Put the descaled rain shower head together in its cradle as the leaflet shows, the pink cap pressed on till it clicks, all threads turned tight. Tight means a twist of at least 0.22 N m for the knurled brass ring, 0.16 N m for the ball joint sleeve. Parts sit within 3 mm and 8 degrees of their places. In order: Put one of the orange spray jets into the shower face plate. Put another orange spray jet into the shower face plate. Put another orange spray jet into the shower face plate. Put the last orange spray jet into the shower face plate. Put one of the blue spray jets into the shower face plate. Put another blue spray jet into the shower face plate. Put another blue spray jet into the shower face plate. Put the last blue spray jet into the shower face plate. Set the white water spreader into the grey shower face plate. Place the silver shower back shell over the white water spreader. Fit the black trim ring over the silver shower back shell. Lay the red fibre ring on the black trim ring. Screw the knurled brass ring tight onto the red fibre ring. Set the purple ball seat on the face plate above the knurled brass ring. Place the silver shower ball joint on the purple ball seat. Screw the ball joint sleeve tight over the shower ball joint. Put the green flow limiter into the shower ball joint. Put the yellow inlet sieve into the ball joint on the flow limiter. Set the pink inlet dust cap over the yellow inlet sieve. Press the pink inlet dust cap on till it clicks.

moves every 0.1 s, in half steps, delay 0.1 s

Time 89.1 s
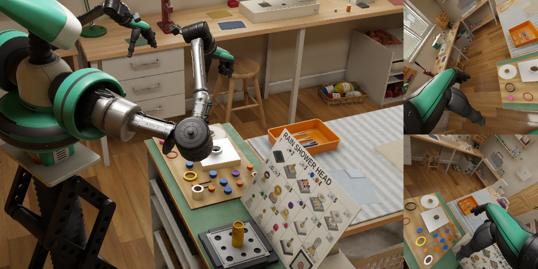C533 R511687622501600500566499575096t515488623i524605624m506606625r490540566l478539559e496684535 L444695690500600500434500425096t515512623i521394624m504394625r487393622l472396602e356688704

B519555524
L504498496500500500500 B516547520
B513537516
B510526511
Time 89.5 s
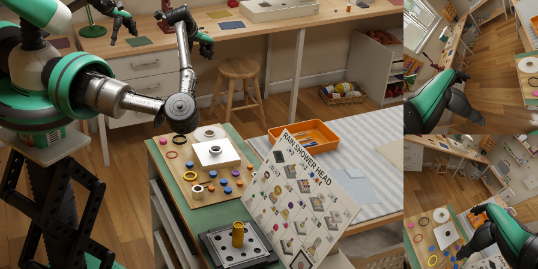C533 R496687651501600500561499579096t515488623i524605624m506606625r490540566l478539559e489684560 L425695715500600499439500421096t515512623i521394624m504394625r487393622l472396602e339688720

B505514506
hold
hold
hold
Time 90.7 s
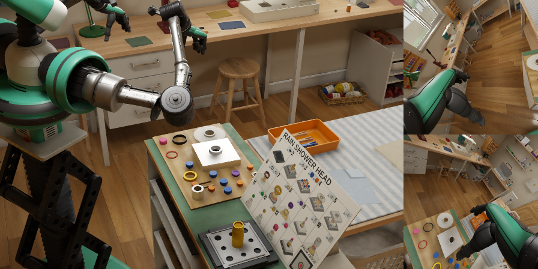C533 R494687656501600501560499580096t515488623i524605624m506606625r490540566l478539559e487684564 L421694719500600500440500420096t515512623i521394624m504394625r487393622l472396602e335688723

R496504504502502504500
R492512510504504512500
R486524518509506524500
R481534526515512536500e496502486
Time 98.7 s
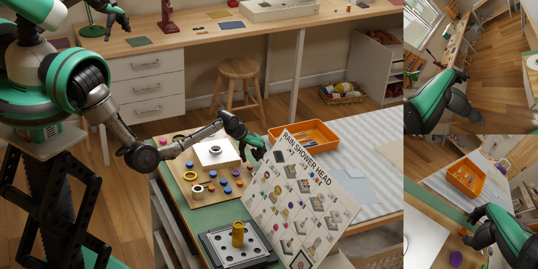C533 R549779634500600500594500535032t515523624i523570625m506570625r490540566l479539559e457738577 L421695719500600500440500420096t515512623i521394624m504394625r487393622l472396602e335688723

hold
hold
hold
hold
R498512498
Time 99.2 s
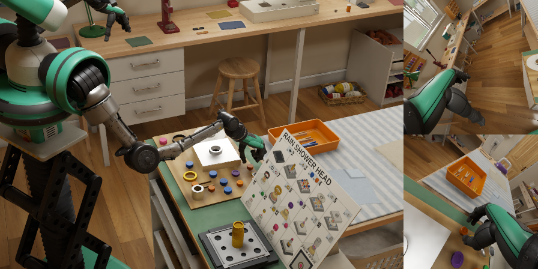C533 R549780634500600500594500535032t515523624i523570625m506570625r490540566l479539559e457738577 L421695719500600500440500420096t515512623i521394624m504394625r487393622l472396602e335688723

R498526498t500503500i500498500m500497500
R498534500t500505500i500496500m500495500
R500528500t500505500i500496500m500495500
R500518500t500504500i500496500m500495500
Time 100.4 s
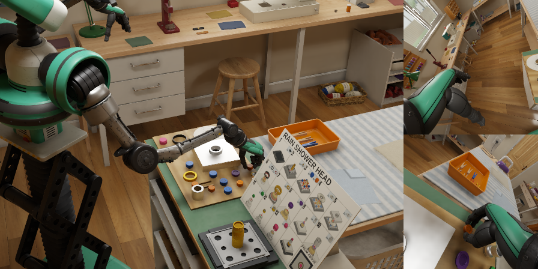C533 R549786634500600500594500535018t516530624i524563625m506562625r490540564l479539558e456739578 L421695719500600500440500420096t515512623i521394624m504394625r487393622l472396602e335688723

R491458478t500505499m500496499r500500497
R477448449i499497500l500501498
R466444423t500506499r500501498
R462438411t500507498m500495498l500501498
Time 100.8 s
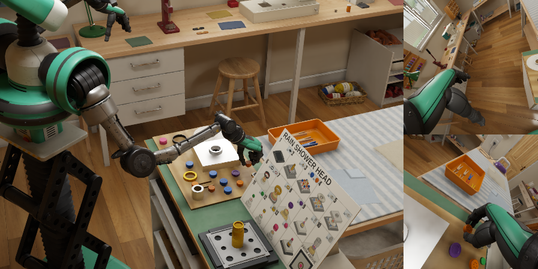C533 R545777625501600500594500535018t515529625i524562626m506562626r490541561l478540555e452739569 L421695719500600500440500420096t515512623i521394624m504394625r487393622l472396602e335688723

R462438407500498502500t500508498r500501498
R464438405i500497499r499501498l500501498
R468444401500498502500r499501498
R472448399r500501498
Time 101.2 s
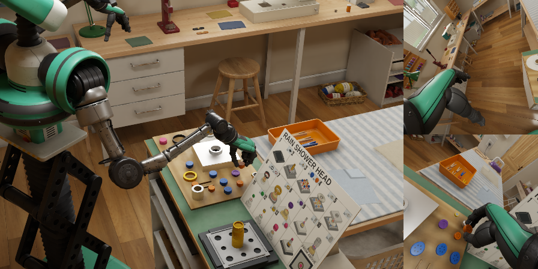C533 R537765606501600500594499535018t515530624i524562625m506562626r490542559l478541553e445738555 L421695719500600500440500420096t515512623i521394624m504394625r487393622l472396602e335688723

R477454393
R483460388
R491468384500498502500
R497476384
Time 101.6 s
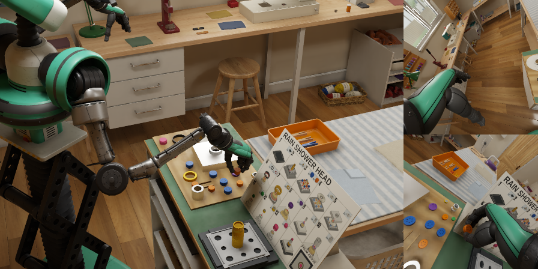C533 R533757584500600500593500536018t515530624i524562625m506562626r490542558l478541553e437736546 L421695719500600500440500420096t515512623i521394624m504394625r487393622l472396602e335688723

R501482384
R505488382
R509490382500498500500
R509490382
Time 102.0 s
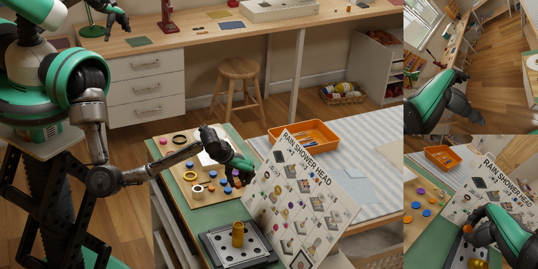C533 R534754560500600500593500537018t515530624i524562625m506562626r490542558l478541553e434733540 L421695719500600500440500420096t515512623i521394624m504394625r487393622l472396602e335688723

R509490384
R509490384
R509498384
R509510388
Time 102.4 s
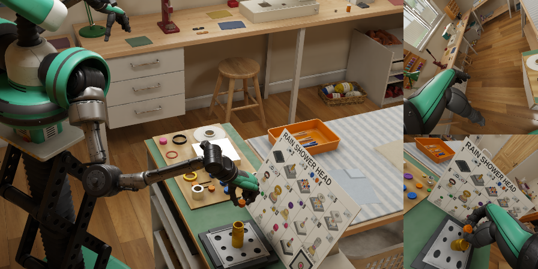C533 R535752537500600501593500538018t515530624i524562625m506562626r490542558l478541553e435728536 L421694719500600500440500420096t515512623i521394624m504394625r487393622l472396602e335688723

R506538406498498500500
R505574438
R501600470
R502610490
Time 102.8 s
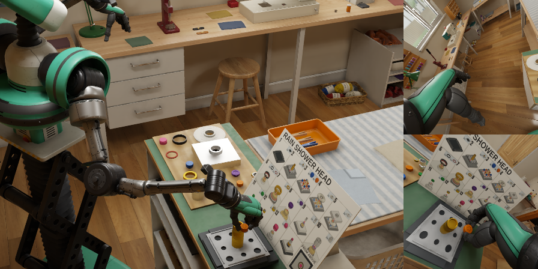C533 R536765523499600500592501539018t515530624i524562625m506562626r490542558l478541553e437727535 L421694719500600500440500420096t515512623i521394624m504394625r487393622l472396602e335688723

R500594500
R500570502500500498500
R500540502
R498518500t501508498m500494497l501500499
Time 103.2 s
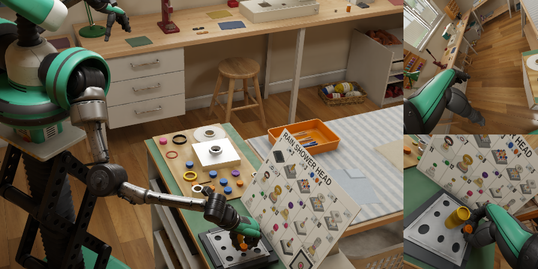C533 R536780523500600500592500539018t515530624i524562625m506562626r490542558l478541553e437730539 L421695719500600500440500420096t515512623i521394624m504394625r487393622l472396602e335688723

hold
hold
hold
hold
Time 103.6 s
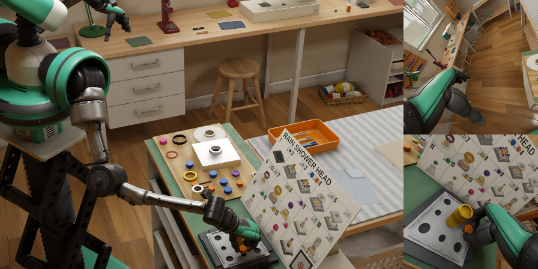C533 R536781523500600500592500538017t516529624i524562625m507562625r490542557l479541552e437731539 L421695719500600500440500420096t515512623i521394624m504394625r487393622l472396602e335688723

hold
R502508500
R506516500
R504520500
R502516500
R500512500
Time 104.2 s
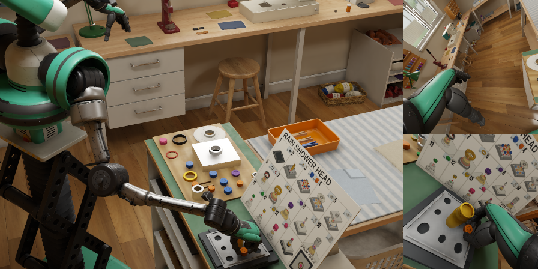C533 R537784523500600500592500539017t516529624i524562625m507562625r490542557l479541552e438731540 L421695719500600500440500420096t515512623i521394624m504394625r487393622l472396602e335688723

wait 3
Rt500506499i499498499m500496499
Rt500502500i500499500m500499500
Rt500499500i500501500m500501500
Rt500499500i500501500m500501500
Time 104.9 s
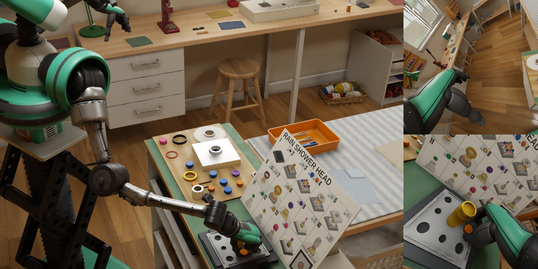C533 R537785523500600500592500538020t516528625i524563625m507563625r490542557l479541552e438731540 L421695719500600500440500420096t515512623i521394624m504394625r487393622l472396602e335688723

Rt500498500i500502500m500502500
R500500500t500498500i500503500m500502500
R500496500t500496500i500503500m500503500
R500490500
R500476500t500499500i500502500m500502500r500500502l500499502
R500458500t499501500r500500503
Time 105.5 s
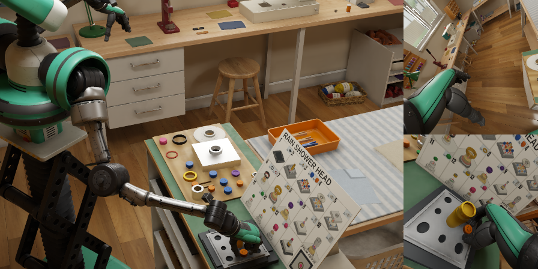C533 R537784523500600500592500539027t516524625i524566625m507566625r490542557l479541552e438731539 L421695719500600500440500420096t515512623i521394624m504394625r487393622l472396602e335688723

R500432500m500501500r500500504l500499505
R498412504r499500504l500499504
R493406524500504500500r500497504l500500503
R485416548500510502500t500498500i500502500m500503500r500498504l500500502
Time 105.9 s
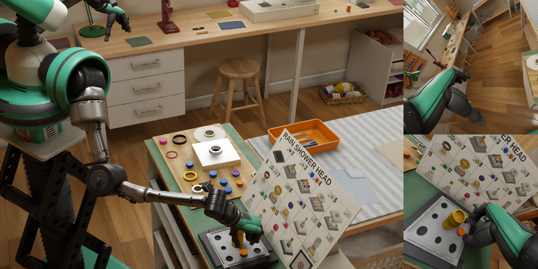C533 R537769523500600500592500538027t515525625i524568625m507567625r490542563l478540557e436729536 L421694719500600500440500420096t515512623i521394624m504394625r487393622l472396602e335688723

R474448577500516502500i500503500
R468480597500520500500t500498500
R465504607500522500500l501500501
R467510609502522500500
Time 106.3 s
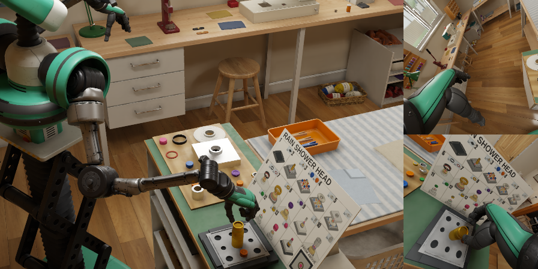C533 R532760539500600499596500527032t515523625i524570625m507570625r490540566l478540559e427734540 L421695719500600500440500420096t515512623i521394624m504394625r487393622l472396602e335688723

R467512607502522502500l500499501
R467512607500522502500
R467516607500522500500
R466520605500522500500e475522537
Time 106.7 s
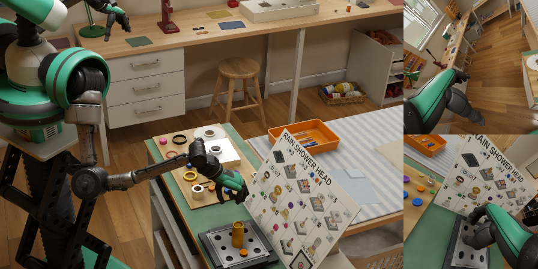C533 R525763561500600499599500512032t515523625i524570625m507570625r490540566l478539560e421740548 L421694719500600500440500420096t515512623i521394624m504394625r487393622l472396602e335688723

R466526603500522500500e480512520
R466532601500520502500e490502504
R466542599500520502500e494506510
R468546595500520500500e502506512
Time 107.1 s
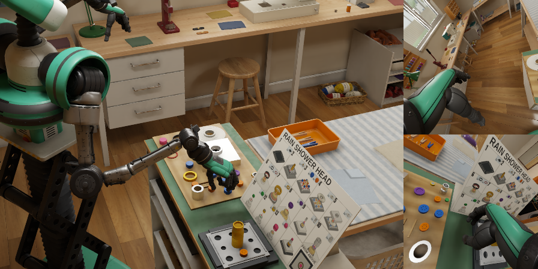C533 R519769582500600499600500497032t515523625i524570625m507570625r490540566l478539560e418742551 L421695719500600500440500420096t515512623i521394624m504394625r487393622l472396602e335688723

R470548591500520500500e504510520
R472546581500518500500e514506512
R481542556502512500500e512504510
R491536528
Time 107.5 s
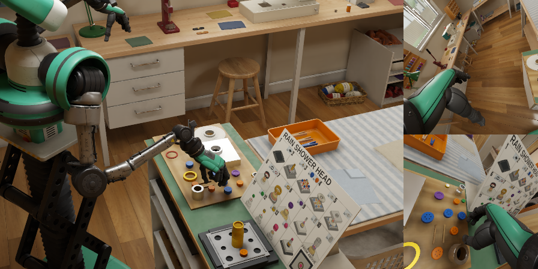C533 R513778599500600499599500484032t515523625i524571625m507570625r490540566l478539560e420743554 L421695719500600500440500420096t515512623i521394624m504394625r487393622l472396602e335688723

R498522508
R498508502500500500500
hold
hold
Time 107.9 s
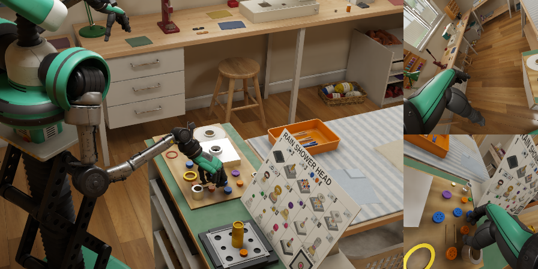C533 R513782601500600500598500483032t515523625i524570625m507570625r490540566l478539560e420744555 L421694719500600500440500420096t515512623i521394624m504394625r487393622l472396602e335688723

hold
R502510500
R504520500t500504500i500497500m500497500
R502526500t500506500i500495500m500495500
